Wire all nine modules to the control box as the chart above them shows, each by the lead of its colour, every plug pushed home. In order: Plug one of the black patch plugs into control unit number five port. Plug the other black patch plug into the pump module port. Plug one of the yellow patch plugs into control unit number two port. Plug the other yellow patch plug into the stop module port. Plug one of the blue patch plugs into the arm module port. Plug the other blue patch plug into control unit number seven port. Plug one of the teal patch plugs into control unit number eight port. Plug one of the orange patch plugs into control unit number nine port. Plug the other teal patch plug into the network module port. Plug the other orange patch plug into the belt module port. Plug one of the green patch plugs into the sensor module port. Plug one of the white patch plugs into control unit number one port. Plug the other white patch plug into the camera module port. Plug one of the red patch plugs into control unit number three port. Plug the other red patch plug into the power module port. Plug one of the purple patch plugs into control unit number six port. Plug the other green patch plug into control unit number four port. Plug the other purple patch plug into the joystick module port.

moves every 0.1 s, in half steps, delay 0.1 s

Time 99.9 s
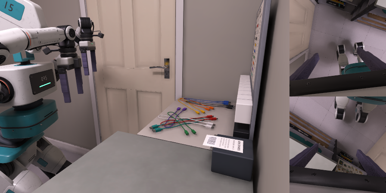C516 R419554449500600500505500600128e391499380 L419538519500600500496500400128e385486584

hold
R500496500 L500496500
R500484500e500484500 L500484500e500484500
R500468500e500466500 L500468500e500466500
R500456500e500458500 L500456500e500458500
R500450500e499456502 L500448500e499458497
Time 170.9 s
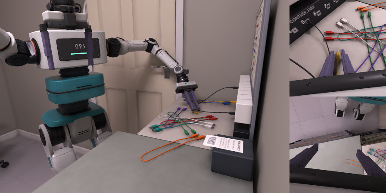C516 R434517416500600500573500568128e366461387 L567593497523571433405500467022e508504587

L502516501
hold
hold
hold
L500500500500500500478
hold
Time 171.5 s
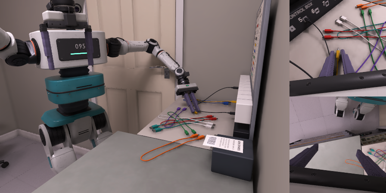C516 R434517416500600500573500568128e366461387 L567595497523571433405500468022e508504586

hold
hold
hold
hold
L497478503
L496458505
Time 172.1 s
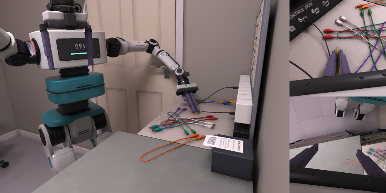C516 R435517416500600500573500568128e366461387 L567593497523571433405500468010e508504587

L508454501500492500500
L521462496500482500500
L540460493500474500500
L556454491500468500500
L561452489500466500500
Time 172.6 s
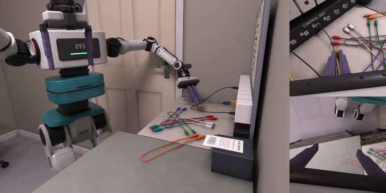C516 R434517416500600500573500568128e366461387 L573582496533571438411500454010e506501589

L563450489498464499500
L562450491498464499500
L561452493500464500500
L558456492500464500500
L554462490500466500500
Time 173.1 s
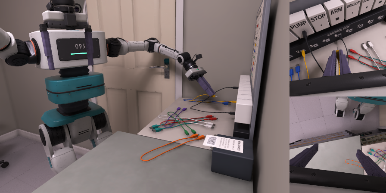C516 R434517416500600500573500568128e366461387 L590569493551571451431500427010e510504585

L556468485499468497500
L559472477499472497500
L550482478500478500500
L540490482500484500500
L532494485e517506470
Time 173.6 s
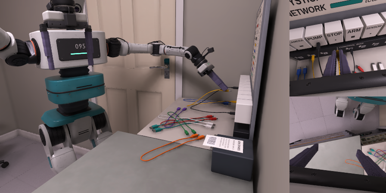C516 R434517416500600500573500568128e366461387 L604562488562571466452500412010e518510573

L528496486501496498500e513504475
L517500490e510500482
L506502496500500500500e502500494
hold
hold
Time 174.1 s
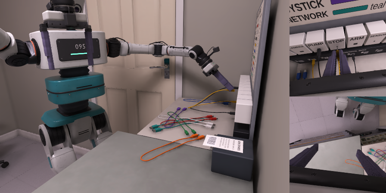C516 R434517416500600500573500568128e366462387 L609561486563570468454500411010e521511567

hold
L500500500
L503500499
L505500498
L509500495
L510500496
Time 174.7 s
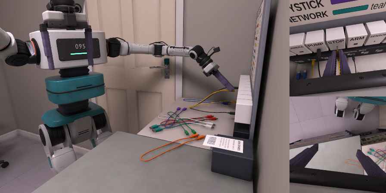C516 R434517416500600500573500568128e366461387 L610561485563571467454500411010e521511566

L510500496
L511500494
L511500494
L514500493
L514500493
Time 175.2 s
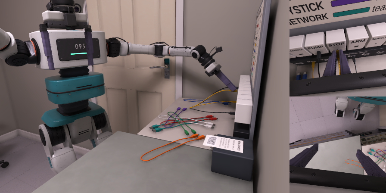C516 R434517416500600500573500568128e366461387 L612561484563571468454500411010e522512564

L516500492
L519500491
hold
hold
L503502499499500497500
